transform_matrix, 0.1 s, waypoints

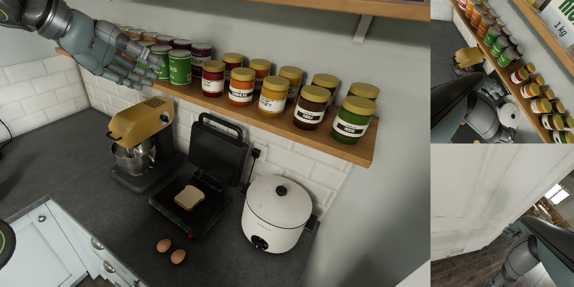R 689 -497 526, 1 0 -100, 100 0 1, 114, tips 18 -13 147, 25 124 148, 5 125 149, -15 125 145, -33 123 122. L 426 485 704, 89 -14 -43, 10 -87 49, 81, tips 18 -6 148, 25 -105 149, 5 -105 149, -15 -106 145, -33 -110 128. Camera 453 -6 865, 18 78 -60, 98 -19 5
right matrix: -0.002 1.000 0.006 0.689 1.000 0.002 0.002 -0.497 0.002 0.006 -1.000 0.526; gripper: 0.114; thumb: 0.018 -0.013 0.147; index: 0.025 0.124 0.148; middle: 0.005 0.125 0.149; ring: -0.015 0.125 0.145; little: -0.033 0.123 0.122
left matrix: 0.446 0.096 0.890 0.426 0.474 -0.869 -0.143 0.485 0.760 0.486 -0.433 0.704; gripper: 0.081; thumb: 0.018 -0.006 0.148; index: 0.025 -0.105 0.149; middle: 0.005 -0.105 0.149; ring: -0.015 -0.106 0.145; little: -0.033 -0.110 0.128

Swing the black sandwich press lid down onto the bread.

right matrix: -0.002 1.000 0.006 0.689 1.000 0.002 0.003 -0.496 0.003 0.006 -1.000 0.526
left matrix: 0.385 -0.018 0.923 0.568 0.892 -0.248 -0.377 0.439 0.235 0.969 -0.079 0.659; gripper: 0.057; thumb: 0.018 -0.018 0.148; index: 0.025 -0.092 0.149; middle: 0.005 -0.091 0.149; ring: -0.015 -0.091 0.145; little: -0.033 -0.096 0.130
